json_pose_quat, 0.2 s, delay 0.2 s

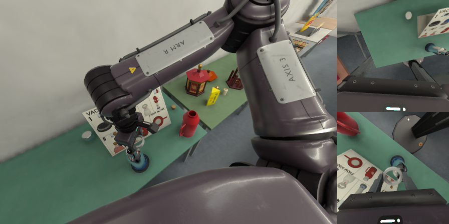R 339 40 257, 0 0 -100, -86 50 0, 53. L 339 475 469, 0 0 -100, 0 -100 0, 110. Base. Head -18 52. Camera 126 -21 680, 58 -19 -79, -31 -95 0
{"right": {"position": [0.339, 0.040, 0.257], "rotation": [0.000, 0.498, -0.867, 0.000], "gripper": 0.053}, "left": {"position": [0.339, 0.475, 0.469], "rotation": [0.001, 1.000, 0.000, -0.001], "gripper": 0.110}, "base": [0.000, 0.000, 0.000], "head": [-0.313, 0.908]}

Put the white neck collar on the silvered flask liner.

{"right": {"position": [0.326, 0.078, 0.243], "rotation": [0.001, 0.498, -0.867, -0.002], "gripper": 0.051}, "base": [0.000, 0.000, -0.001], "head": [-0.310, 0.908]}
